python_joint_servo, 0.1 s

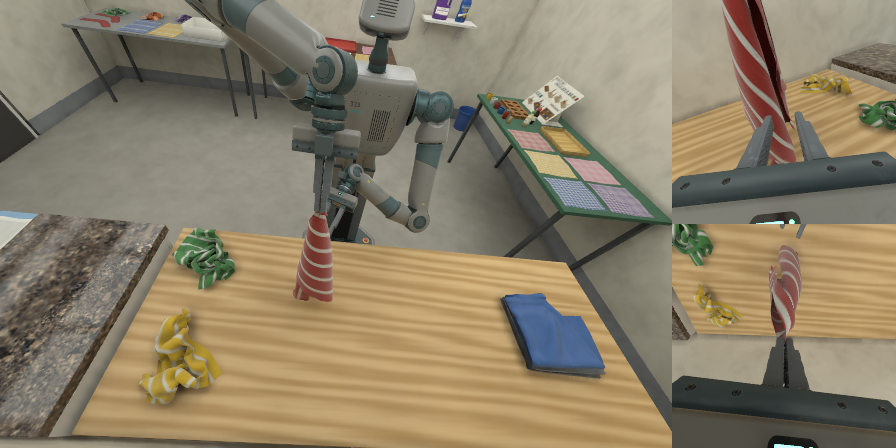R joints 141 26 -123 104 -68 66 71, 628 -129 1342, 37 1 -93, 8 100 4, 3. L joints 31 8 -81 131 -29 -94 57, 475 -120 1045, 87 -35 -36, -37 -93 0, 37. Torso joints 830. Base. Camera 1011 -113 1752, -63 4 -77, -6 99 11
right.servo_j([2.457, 0.453, -2.154, 1.817, -1.184, 1.151, 1.240])
right.gripper.move(0.003)
left.servo_j([0.542, 0.133, -1.419, 2.295, -0.513, -1.643, 0.989])
left.gripper.move(0.037)
torso.move(0.830)
base.move(0.000, 0.000, 0.000)

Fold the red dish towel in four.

right.gripper.move(0.006)
left.servo_j([0.565, 0.117, -1.410, 2.227, -0.523, -1.590, 1.019])
left.gripper.move(0.035)
